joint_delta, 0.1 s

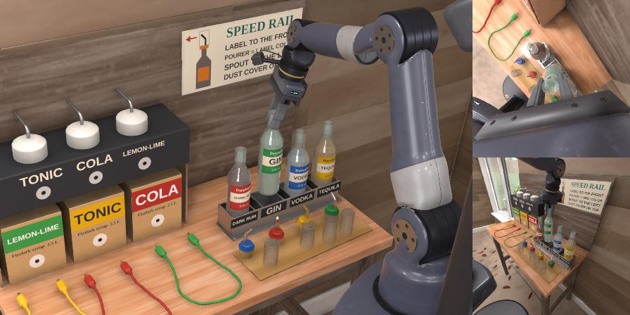R joints 24 31 76 15 69 -78, 534 -153 285, 18 19 -97, 76 -65 2, 27. Torso joints 520. Base. Camera -288 1112 1125, 50 -68 -53, -79 -61 5

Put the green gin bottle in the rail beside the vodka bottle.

R502503506503493492474 B500500500
